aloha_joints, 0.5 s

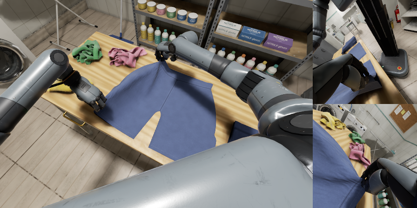R joints 38 42 -41 71 64 -37 -15, 712 -246 883, 15 3 -99, 82 55 15, 0, tips 17 44 121, 25 60 125, 6 59 125, -13 53 121. L joints 40 43 -42 95 95 -95 -86, 481 130 932, -1 0 -100, 70 71 0, 0, tips 18 -44 120, 25 -59 125, 6 -59 124, -13 -53 121. Torso joints 746. Base. Head -18 60. Camera 114 -20 1484, 47 -15 -87, -31 -95 0
[0.690, 0.753, -0.730, 1.664, 1.666, -1.663, -1.497, 0.00, 0.018, -0.044, 0.120, 0.025, -0.059, 0.125, 0.006, -0.059, 0.124, -0.013, -0.053, 0.121, 0.655, 0.734, -0.718, 1.232, 1.113, -0.645, -0.265, 0.00, 0.017, 0.044, 0.121, 0.025, 0.060, 0.125, 0.006, 0.059, 0.125, -0.013, 0.053, 0.121, 0.746, 0.000, 0.000, 0.000, -0.315, 1.048]

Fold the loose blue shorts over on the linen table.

[0.688, 0.784, -0.717, 1.917, 1.714, -1.642, -1.265, 0.00, 0.020, -0.062, 0.112, 0.024, -0.042, 0.118, 0.006, -0.051, 0.121, -0.013, -0.053, 0.121, 0.527, 0.880, -0.631, 1.440, 1.190, -0.627, -0.294, 0.00, 0.020, 0.064, 0.111, 0.024, 0.043, 0.118, 0.006, 0.050, 0.121, -0.013, 0.053, 0.121, 0.745, 0.000, 0.000, 0.000, -0.314, 1.048]
